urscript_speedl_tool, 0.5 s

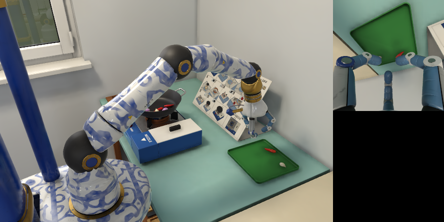R 324 605 862, 20 98 -4, 51 -7 86, 33, tips 0 -24 133, 21 12 132, -21 12 133. Base. Camera 738, -2 50 87, 100 5 0

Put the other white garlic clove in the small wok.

speedl(in_tool([-0.136, -0.006, 0.162, -0.02, -0.08, 0.24]), a=5)
rq_move(196)
set_thumb([0.000, 0.000, 0.000])
set_index([0.000, 0.000, 0.000])
set_middle([0.000, 0.000, 0.000])
set_base([0.000, 0.000, 0.000])
